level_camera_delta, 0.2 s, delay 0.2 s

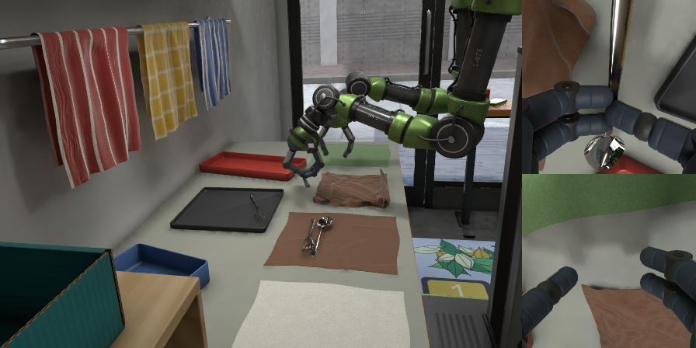R 225 452 1476, 0 100 0, 95 0 -31, 50, tips 0 -34 145, 12 33 147, -12 33 146. L 96 453 1250, -2 100 6, -100 -2 -8, 0, tips 0 6 128, 12 -6 130, -12 -6 130. Base. Camera 515, -2 33 94, 100 6 0

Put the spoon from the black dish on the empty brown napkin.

R500500500500500500501t500500500i500500500m500500500 L544506515502517503500t500490493i500509495m500508495 B500500500
